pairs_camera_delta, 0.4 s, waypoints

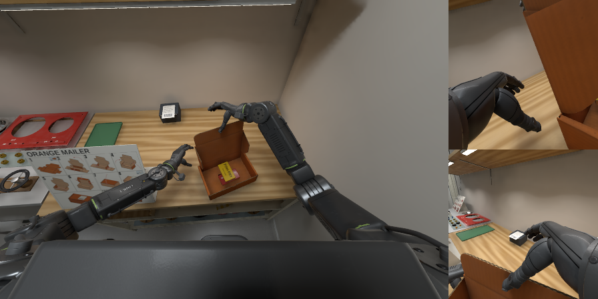R -37 -120 602, -67 49 57, -40 -87 28, 81, tips 13 -14 102, 17 92 102, 4 93 103, -11 93 100, -23 91 83. L -165 35 736, 42 11 90, -3 99 -11, 72, tips 13 3 105, 18 -83 105, 3 -82 106, -10 -82 102, -23 -82 89. Base. Head 0 56. Camera 1590, 0 -56 -83

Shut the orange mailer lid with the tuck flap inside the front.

R: position x=+0 y=+1 z=-1 rotation rx=+0.0 ry=-0.1 rz=+0.0 thumb thumb_x=-1 thumb_y=+1 thumb_z=+0 index index_x=+0 index_y=+0 index_z=+0 middle middle_x=+0 middle_y=+0 middle_z=+0 ring ring_x=+0 ring_y=+0 ring_z=+0 little little_x=+0 little_y=+0 little_z=+0 | L: position x=+0 y=-6 z=+5 rotation rx=+0.5 ry=-0.4 rz=-0.3 grip=-1 thumb thumb_x=+0 thumb_y=+0 thumb_z=+0 index index_x=+0 index_y=+0 index_z=+0 middle middle_x=+0 middle_y=+0 middle_z=+0 ring ring_x=+0 ring_y=+0 ring_z=+0 little little_x=+0 little_y=+0 little_z=+0 | base forward=+0 left=+0 turn_left=+0.0 | head pan=+0.2 tilt=+0.0
